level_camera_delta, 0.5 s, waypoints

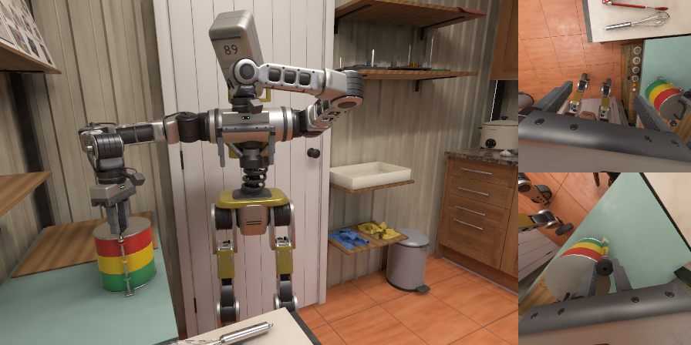R -369 301 694, 0 100 0, -17 0 -99, 27. L -34 139 706, 0 100 0, -100 0 -9, 110. Base. Camera 503, -1 23 97, 100 3 0

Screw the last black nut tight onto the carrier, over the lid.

R499509501500500500497 B500500500
